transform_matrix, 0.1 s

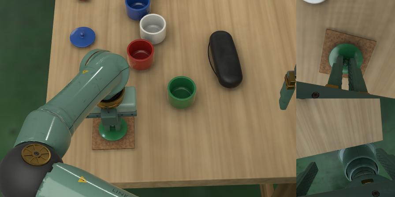R 408 54 224, 0 0 -100, 0 -100 0, 110. L 476 440 30, -1 1 -100, 2 -100 -1, 11. Camera -35 358 998, 51 0 -86, -3 -100 -2
right matrix: 1.000 -0.001 -0.001 0.408 -0.001 -1.000 0.000 0.054 -0.001 0.000 -1.000 0.224; gripper: 0.110
left matrix: 1.000 0.016 -0.006 0.476 0.016 -1.000 0.008 0.440 -0.006 -0.008 -1.000 0.030; gripper: 0.011

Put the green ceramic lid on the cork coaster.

left matrix: 1.000 0.023 -0.007 0.476 0.023 -1.000 0.007 0.440 -0.007 -0.007 -1.000 0.027; gripper: 0.044
